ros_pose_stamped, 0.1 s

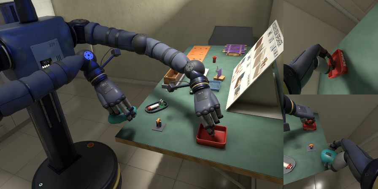R 532 -8 90, 13 29 -95, 91 -41 0, 49, tips 16 15 124, 25 77 125, 7 79 125, -10 43 56, -22 42 51. L 795 102 34, 47 -6 -88, -34 91 -24, 8, tips 15 -30 124, 15 -62 125, 7 -45 63, -10 -42 56, -22 -42 51. Camera 965 -441 491, -56 68 -49, 80 59 -9
right_pose: {position: {x: 0.5323, y: -0.0081, z: 0.0898}, orientation: {x: -0.829, y: -0.536, z: -0.133, w: 0.086}}
right_gripper: {position: 0.0486}
right_thumb: {thumb_x: 0.0160, thumb_y: 0.0146, thumb_z: 0.1245}
right_index: {index_x: 0.0247, index_y: 0.0773, index_z: 0.1254}
right_middle: {middle_x: 0.0068, middle_y: 0.0792, middle_z: 0.1252}
right_ring: {ring_x: -0.0103, ring_y: 0.0428, ring_z: 0.0562}
right_little: {little_x: -0.0222, little_y: 0.0418, little_z: 0.0507}
left_pose: {position: {x: 0.7955, y: 0.1024, z: 0.0335}, orientation: {x: -0.200, y: 0.949, z: -0.080, w: 0.229}}
left_gripper: {position: 0.0081}
left_thumb: {thumb_x: 0.0151, thumb_y: -0.0304, thumb_z: 0.1242}
left_index: {index_x: 0.0153, index_y: -0.0621, index_z: 0.1251}
left_middle: {middle_x: 0.0065, middle_y: -0.0450, middle_z: 0.0626}
left_ring: {ring_x: -0.0100, ring_y: -0.0423, ring_z: 0.0561}
left_little: {little_x: -0.0218, little_y: -0.0417, little_z: 0.0510}

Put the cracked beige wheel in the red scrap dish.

right_pose: {position: {x: 0.5321, y: -0.0078, z: 0.0900}, orientation: {x: -0.829, y: -0.536, z: -0.133, w: 0.086}}
right_gripper: {position: 0.0336}
right_thumb: {thumb_x: 0.0204, thumb_y: 0.0645, thumb_z: 0.1045}
right_index: {index_x: 0.0215, index_y: 0.0509, index_z: 0.1184}
right_middle: {middle_x: 0.0049, middle_y: 0.0525, middle_z: 0.1161}
right_ring: {ring_x: -0.0106, ring_y: 0.0422, ring_z: 0.0560}
right_little: {little_x: -0.0219, little_y: 0.0417, little_z: 0.0506}
left_pose: {position: {x: 0.7961, y: 0.1034, z: 0.0253}, orientation: {x: -0.201, y: 0.949, z: -0.080, w: 0.229}}
left_gripper: {position: 0.0000}
left_thumb: {thumb_x: 0.0161, thumb_y: -0.0404, thumb_z: 0.1212}
left_index: {index_x: 0.0173, index_y: -0.0531, index_z: 0.1221}
left_middle: {middle_x: 0.0065, middle_y: -0.0450, middle_z: 0.0625}
left_ring: {ring_x: -0.0104, ring_y: -0.0418, ring_z: 0.0566}
left_little: {little_x: -0.0212, little_y: -0.0409, little_z: 0.0516}
